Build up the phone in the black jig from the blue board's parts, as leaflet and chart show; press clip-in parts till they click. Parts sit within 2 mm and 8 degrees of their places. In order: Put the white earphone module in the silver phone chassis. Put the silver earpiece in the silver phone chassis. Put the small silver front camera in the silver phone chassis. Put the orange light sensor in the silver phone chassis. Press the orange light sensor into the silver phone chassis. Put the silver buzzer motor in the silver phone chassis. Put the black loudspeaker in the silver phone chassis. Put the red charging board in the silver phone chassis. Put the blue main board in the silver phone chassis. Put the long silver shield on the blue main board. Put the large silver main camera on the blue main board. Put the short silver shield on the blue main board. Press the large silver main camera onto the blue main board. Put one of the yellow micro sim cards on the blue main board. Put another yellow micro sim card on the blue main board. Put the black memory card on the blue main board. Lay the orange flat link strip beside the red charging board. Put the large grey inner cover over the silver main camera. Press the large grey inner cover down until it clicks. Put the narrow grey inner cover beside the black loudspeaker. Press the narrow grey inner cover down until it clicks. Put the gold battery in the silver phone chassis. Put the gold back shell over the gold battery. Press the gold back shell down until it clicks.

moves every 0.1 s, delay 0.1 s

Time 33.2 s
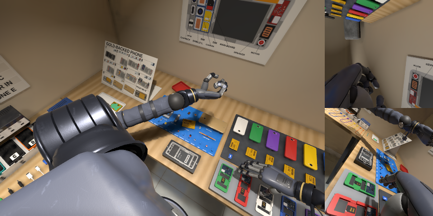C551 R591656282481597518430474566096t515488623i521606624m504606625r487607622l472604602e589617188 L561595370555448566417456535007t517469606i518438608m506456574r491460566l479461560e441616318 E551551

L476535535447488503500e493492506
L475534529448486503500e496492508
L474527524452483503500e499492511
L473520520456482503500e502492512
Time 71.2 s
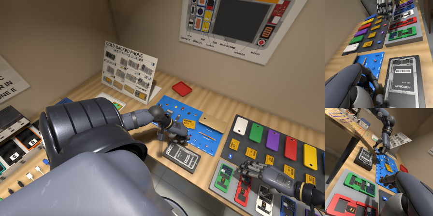C551 R591656282481597518430474566096t515488623i521606624m504606625r487607622l472604602e589617188 L522666329503599487400502493004t517467606i518439608m506457574r490460566l479461560e424613306 E551551

L518500508501480500500
L516500507500481500500
L516500507500481500500
L515500506501481500500
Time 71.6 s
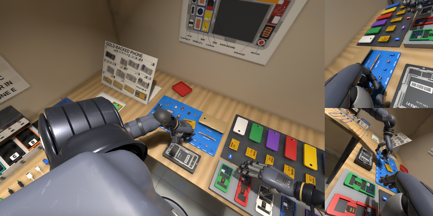C551 R591656282481597518430474566096t515488623i521606624m504606625r487607622l472604602e589617188 L529666332506599488406502465004t517467606i518439608m506457574r490460566l479461560e432621297 E551551

L514500505501480500500
L513500505500480500500
L512501505500481501500
L511502505501481501500e523508484
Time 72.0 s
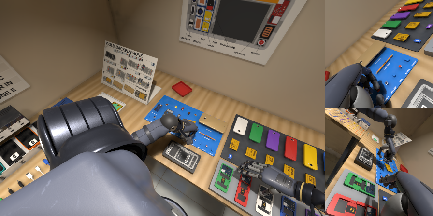C551 R591656282481597518430474566096t515488623i521606624m504606625r487607622l472604602e589617188 L536666335510599491421502439004t517467606i518439608m506457574r490460566l479461560e442628286 E551551

L510502504501481500500e515505494
L509502504500481500500e511503500
L508502503500481500500e512503503
L507505503500485500500e511502502
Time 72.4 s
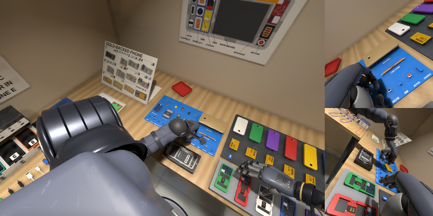C551 R591656282481597518430474566096t515488623i521606624m504606625r487607622l472604602e589617188 L540667337511599494441501419004t517467606i518439608m506457574r490460566l479461560e450631283 E551551

L506507502501490500500e509502501
L504505501501495500500e505501500
hold
hold
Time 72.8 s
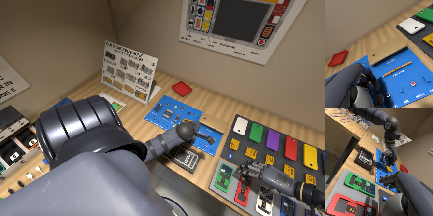C551 R591656282481597518430474566096t515488623i521606624m504606625r487607622l472604602e589617188 L543669338512599496455502411004t517467606i518439608m506457574r490460566l479461560e453632283 E551551

hold
L503510499e499499507
L506518499e498498512
L504519500e499498509
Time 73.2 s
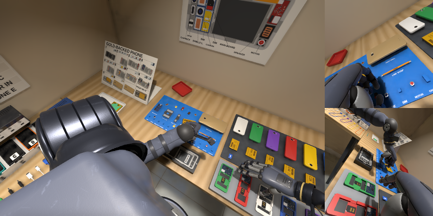C551 R591656282481597518430474566096t515488623i521606624m504606625r487607622l472604602e589617188 L544672338512599496455502411004t517467606i518439608m506457574r490460566l479461560e453632284 E551551

L501516500
L500511499
L500506499
hold
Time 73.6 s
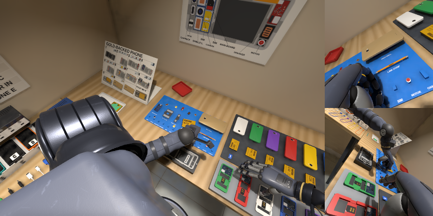C551 R591656282481597518430474566096t515488623i521606624m504606625r487607622l472604602e589617188 L544678338512599496455502411004t517467606i518439608m506457574r490460566l479461560e453631286 E551551

hold
Lt500496500i500505500
Lt500495500i501505500
Li501506500
Li501506499
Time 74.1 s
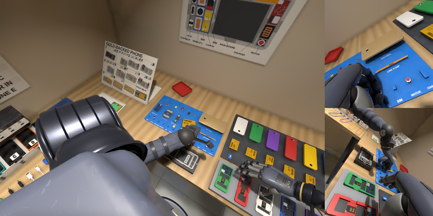C551 R591656282481597518430474566096t515488623i521606624m504606625r487607622l472604602e589617188 L544678338512599496455502411000t517464606i518443608m506457574r490460566l479461560e453631286 E551551

Lt500502499i500502499
Lt500501498i500501498m500500498r500500498l500500498
L500500500t500499498i500502498r500500497
L500498500m500500497l500500498
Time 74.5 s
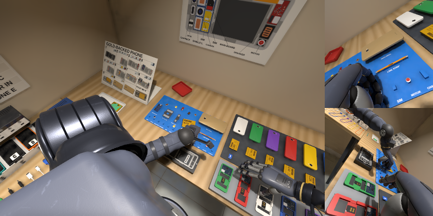C551 R591656282481597518430474566096t515488623i521606624m504606625r487607622l472604602e589617188 L544678338512599496455502411000t517465606i519445608m506457573r490460566l479461559e453631286 E551551

L500496500t501498500i500502500r500499498l500499498
L500492500m500499498
L500490500r500499499
L500493500
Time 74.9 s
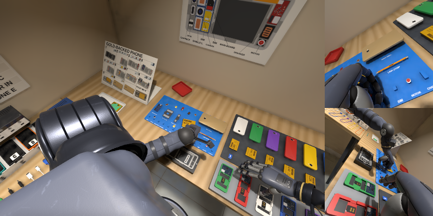C551 R591656282481597518430474566096t515488623i521606624m504606625r487607622l472604602e589617188 L544676338512599496455502411000t518464606i519446608m506457570r490459563l479460556e453631286 E551551

hold
hold
hold
L499493500
L497486499
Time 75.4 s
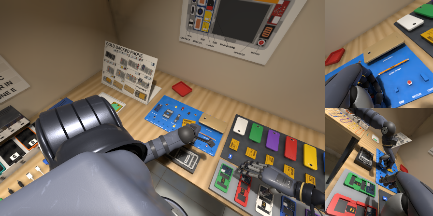C551 R591656282481597518430474566096t515488623i521606624m504606625r487607622l472604602e589617188 L544674338512599496455502411000t518464606i519446608m506456570r490459562l479460556e453631286 E551551

L490483497499501500500
L480483494
L469487490500501499500
L461492487
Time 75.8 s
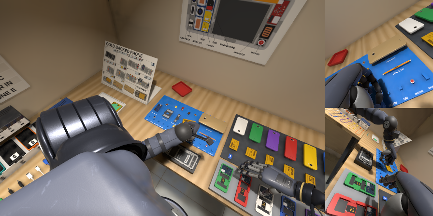C551 R591656282481597518430474566096t515488623i521606624m504606625r487607622l472604602e589617188 L540668337512599496454502411000t518464606i519446608m506456570r490459562l479460556e448630286 E551551

L458497486500500499500
L459501486500500499500
L463505488500501499500e460478488
L469508490499501499500
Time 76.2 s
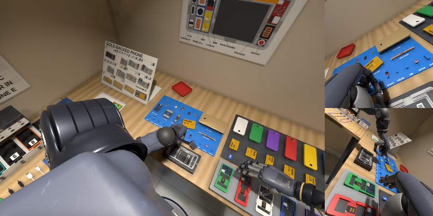C551 R591656282481597518430474566096t515488623i521606624m504606625r487607622l472604602e590617188 L523666331514599496454503411000t518464606i519446608m506456570r490459562l479460556e431624279 E551551

L478512493499501499500
L487515496
L494514498
L498511499
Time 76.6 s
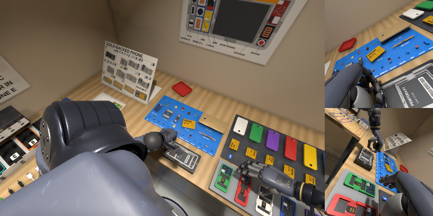C551 R591656282481597518430474566096t515488623i521606624m504606625r487607622l472604602e590617188 L513671327515599495453503412000t518464606i519446608m506456570r490459562l479460556e421617275 E551551

L500506500
L500502500
hold
hold
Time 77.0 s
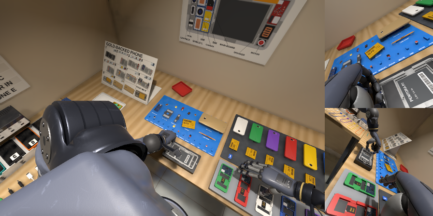C551 R591656282481597518430474566096t515488623i521606624m504606625r487607622l472604602e589617188 L512674327515599495453503412000t518464606i519446608m506456570r490459562l479460556e421617274 E551551

hold
L500500501
L499500502
L499500502
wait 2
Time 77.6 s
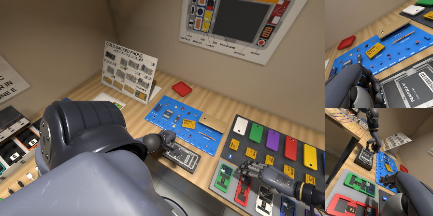C551 R591656282481597518430474566096t515488623i521606624m504606625r487607622l472604602e589617188 L512674328515599495453503412000t518464606i519446608m506456570r490459562l479460556e420617275 E551551

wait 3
L501500501
hold
L500500500
hold
hold
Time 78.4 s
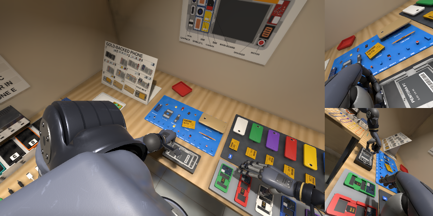C551 R591656282481597518430474566096t515488623i521606624m504606625r487607622l472604602e589617188 L512674328515599495453503412000t518464606i519446608m506456570r490459562l479460556e421617275 E551551

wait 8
L500500500500499498500
L499500500500500496500
L499500499500500497500
hold
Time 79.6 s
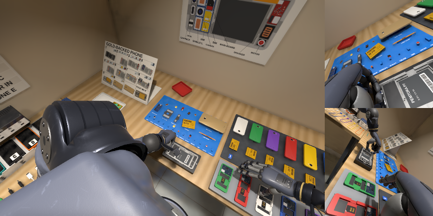C551 R591656282481597518430474566096t515488623i521606624m504606625r487607622l472604602e589617188 L512674328518598495453504412000t518464606i519446608m506456570r490459562l479460556e420617274 E551551

hold
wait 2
L500499500
hold
hold
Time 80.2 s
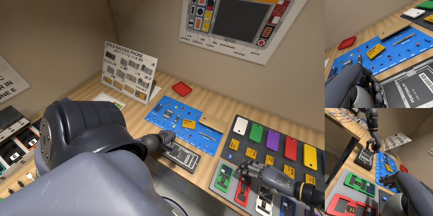C551 R591656282481597518430474566096t515488623i521606624m504606625r487607622l472604602e589617188 L512674328519598495453504412000t518464606i519446608m506456570r490459562l479460556e420616274 E551551

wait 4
Lt500499500
Lt500499500i500501500
Lt500502500i500498500
Lt500503500i500497500
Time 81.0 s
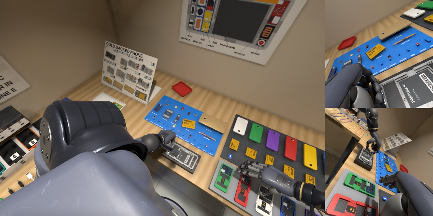C551 R591656282481597518430474566096t515488623i521606624m504606625r487607622l472604602e589617188 L512674328519598495453504412000t518464606i519446608m506456570r490459562l479460556e420616274 E551551

Lt500504500i499494500
Lt500501500i499495500m500500502r500500502l500500502
Lm500501503
Lm500501503
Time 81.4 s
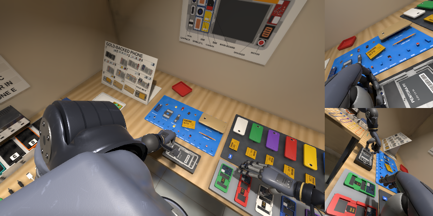C551 R591656282481597518430474566096t515488623i521606624m504606625r487607622l472604602e589617188 L512674328519598495453504412004t518467606i518440608m506456571r491459563l479460557e420616274 E551551

L500499500m500500502r500500502l500500501
L500498500m500500502
L500495500
L500492500r500501501l500501501
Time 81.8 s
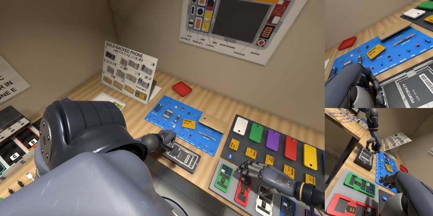C551 R591656282481597518430474566096t515488623i521606624m504606625r487607622l472604602e589617188 L512673328519598495453504412003t518467606i518439608m506457574r491459565l478460559e419616274 E551551

L500492500
hold
Ll501500500
hold
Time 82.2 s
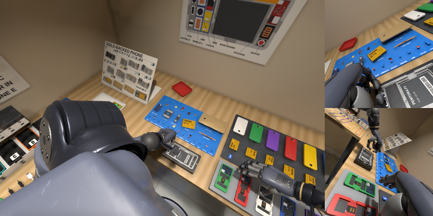C551 R591656282481597518430474566096t515488623i521606624m504606625r487607622l472604602e589617188 L512671328519598495453504412003t518467606i518439608m506457574r491460566l479461559e419616274 E551551

hold
L501494503
L503489507
L506489517500500501500
L510492527500500502500
L513495534500500503500
